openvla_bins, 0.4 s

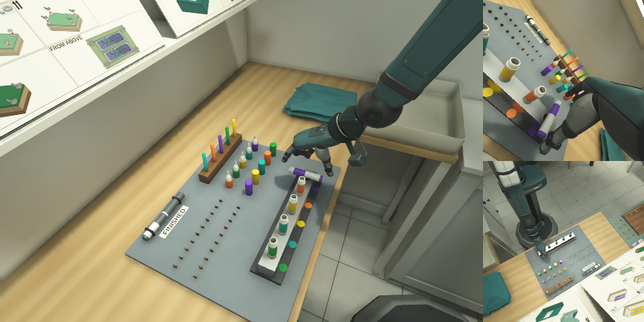R 164 11 700, 9 63 77, -90 -28 34, 71, tips 15 -12 123, 15 105 124, 6 43 72. Camera 1383, -4 -73 -68

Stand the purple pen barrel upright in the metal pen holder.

128 128 128 128 128 128 189 128 128 128 128 128 128 128 128 129
